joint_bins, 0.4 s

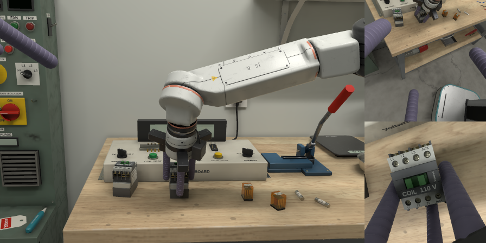R joints 121 57 50 107 54 87 38, 636 -373 41, 26 -26 -93, -28 -94 18, 53. L joints 156 42 35 111 19 -49 146, 556 40 333, 13 -83 -54, -86 -36 35, 116. Torso joints 720. Camera 113 225 389, 63 -73 -24, -75 -66 2

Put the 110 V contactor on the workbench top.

125 127 128 127 127 126 130 90 128 128 128 128 128 128 128 255 128
